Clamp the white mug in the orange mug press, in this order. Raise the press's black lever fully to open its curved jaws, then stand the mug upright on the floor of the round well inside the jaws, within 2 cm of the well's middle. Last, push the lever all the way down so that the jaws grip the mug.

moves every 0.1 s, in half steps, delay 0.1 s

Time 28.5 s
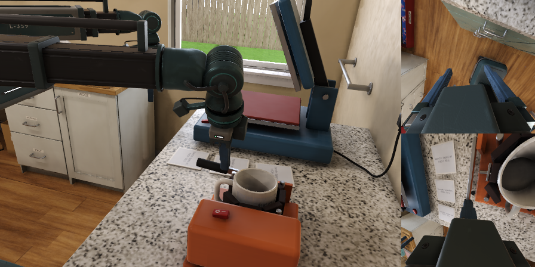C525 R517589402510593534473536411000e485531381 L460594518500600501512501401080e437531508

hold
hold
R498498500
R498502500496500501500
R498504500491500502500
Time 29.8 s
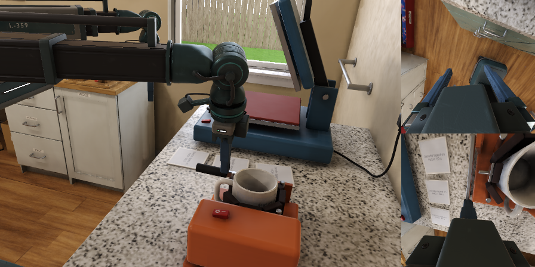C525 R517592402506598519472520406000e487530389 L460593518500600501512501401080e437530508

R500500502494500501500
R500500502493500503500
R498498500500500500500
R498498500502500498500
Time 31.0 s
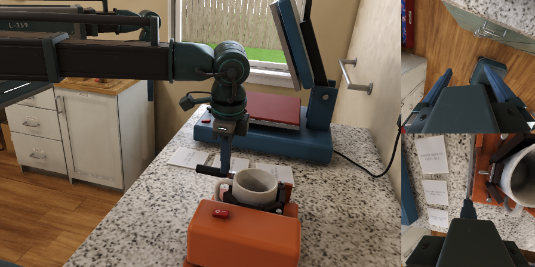C525 R517592402505599515471515405000e488530392 L460593519500600501512501401080e437530508

R496446497e496458497 L498446500e500458500
R496438497e497454495 L498438500e500454500
R498438500e497456495 L496438499e500456500
R498440500e498456500 L496440499e500456500
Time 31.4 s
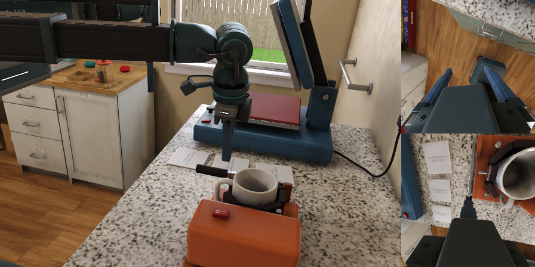C525 R517583402504599515471515405000e488521391 L460584519500600501512501401080e438521508

R498442500e498456500 L498440500e500456500
R496442499e498456500 L498440500e500456500
R496440499e498456500 L498440498e500456500
R496444499e498456500 L496444497e500456500
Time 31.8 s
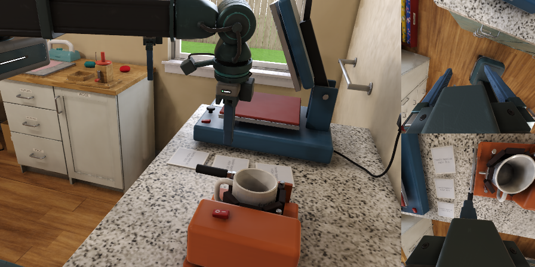C525 R517573402504599515471516405000e488511391 L460574519500600501512501401080e438511508

R498456500e501458504 L496454499e500458500
R498472500e501476504 L498472500e500476500
hold
hold
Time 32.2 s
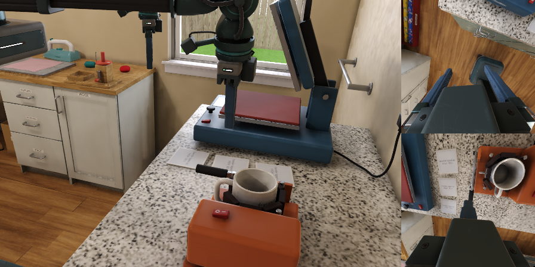C525 R517565402504599514471515405000e489503392 L460565519500600501512501401080e437503508

hold
hold
R482496498500500500540
R465496499500500500540
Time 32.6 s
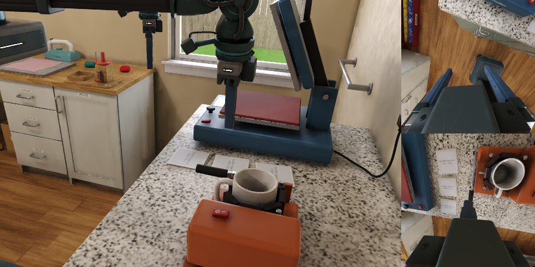C525 R517565402504599514471515405000e489503392 L460566518500600501512501401080e438503508

R447496499500500498540
R437496499500500498540
R443496498500500500540
R460498498500500500540
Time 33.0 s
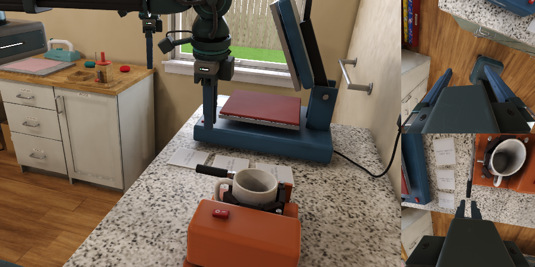C525 R505565402505599514472515405021e478503392 L460566518500600501512501401080e438503508

R478498499500500500540
R492498500500500500538
R498498500
hold
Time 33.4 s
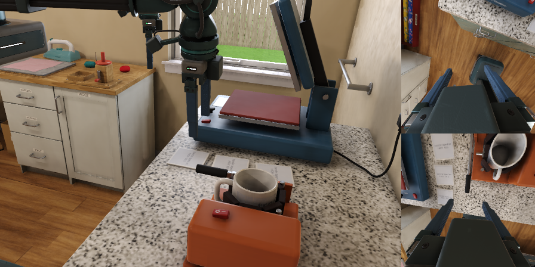C525 R502565402505599514471515405078e473503392 L460566518500600501512501401080e438503508

hold
hold
hold
hold
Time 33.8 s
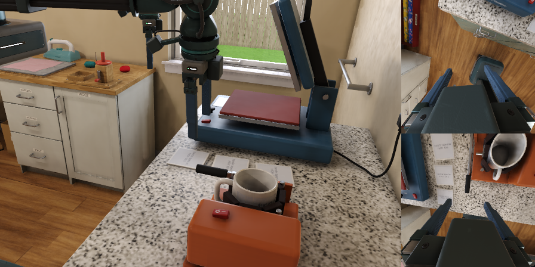C525 R502565402505599514471515405080e473503392 L460566518500600501512501401080e438503508

hold
hold
hold
hold
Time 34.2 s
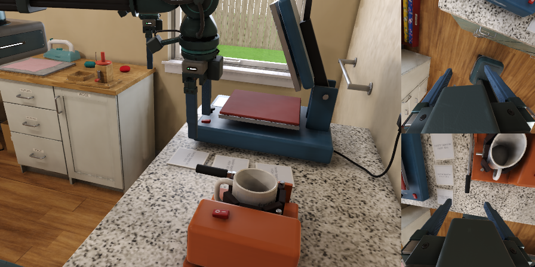C525 R502565402505599514471515405080e473503392 L460566518500600501512501401080e438503508

done
